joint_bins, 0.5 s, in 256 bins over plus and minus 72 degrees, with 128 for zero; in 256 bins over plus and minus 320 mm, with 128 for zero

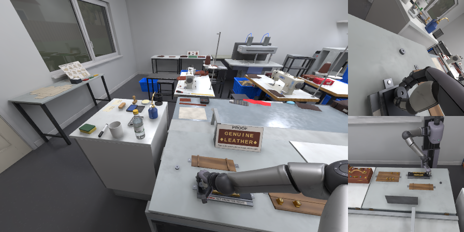R joints 120 47 24 122 24 27 -86, 451 -140 40, 0 1 -100, 92 39 0, 18, tips 12 23 104, 20 53 105, 6 54 105, -8 34 48. Torso joints 809. Base. Camera 139 -3 671, 82 0 -57, 0 -100 0

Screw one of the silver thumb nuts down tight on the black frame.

104 104 161 113 183 201 201 10 128 128 128 128 128 128 128 128 128 128 128 128 128 128 128 128
